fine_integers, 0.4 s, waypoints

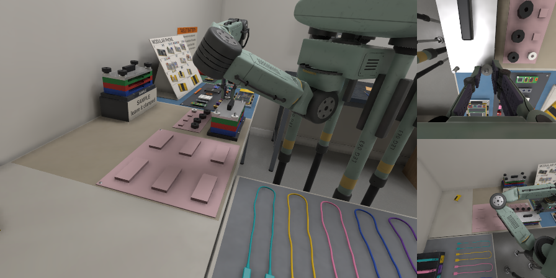R 325 -324 101, 0 0 -100, 73 -68 0, 22. Base. Camera 867 466 381, -45 -76 -46, -88 47 9
32508,-32415,10125,28821,12473,-10,2159,0,0,0

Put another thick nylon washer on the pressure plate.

32508,-32415,9625,28850,12487,-11,1891,-30,-2,2
